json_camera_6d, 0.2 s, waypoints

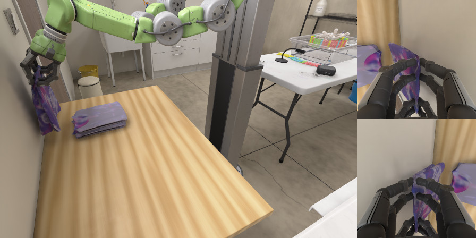R -518 -186 726, -52 82 24, 72 27 63, 1, tips 18 -11 144, 18 6 142, -18 6 143, -18 -11 145. L -463 -126 637, -52 82 25, -72 -27 -63, 3, tips 19 12 145, 18 -7 142, -18 -7 143, -18 11 145. Base. Camera 518, 1 -82 -57
{"right": {"position": [-0.518, -0.186, 0.726], "rotation": [-0.453, -0.505, 0.735, 0.724, 0.272, 0.634], "gripper": 0.001, "thumb": [0.018, -0.011, 0.144], "index": [0.018, 0.006, 0.142], "middle": [-0.018, 0.006, 0.143], "ring": [-0.018, -0.011, 0.145]}, "left": {"position": [-0.463, -0.126, 0.637], "rotation": [0.454, 0.507, -0.733, -0.725, -0.269, -0.634], "gripper": 0.003, "thumb": [0.019, 0.012, 0.145], "index": [0.018, -0.007, 0.142], "middle": [-0.018, -0.007, 0.143], "ring": [-0.018, 0.011, 0.145]}, "base": [0.000, 0.000, 0.000]}

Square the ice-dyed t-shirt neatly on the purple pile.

{"right": {"position": [-0.526, -0.177, 0.728], "rotation": [-0.453, -0.505, 0.735, 0.722, 0.275, 0.635], "gripper": 0.000, "thumb": [0.018, 0.011, 0.132], "index": [0.018, -0.022, 0.125], "middle": [-0.018, -0.023, 0.125], "ring": [-0.018, 0.022, 0.124]}, "left": {"position": [-0.471, -0.116, 0.639], "rotation": [0.453, 0.508, -0.732, -0.723, -0.272, -0.636], "gripper": 0.000, "thumb": [0.019, -0.013, 0.132], "index": [0.018, 0.022, 0.125], "middle": [-0.018, 0.021, 0.125], "ring": [-0.018, -0.022, 0.124]}, "base": [0.000, 0.000, 0.000]}
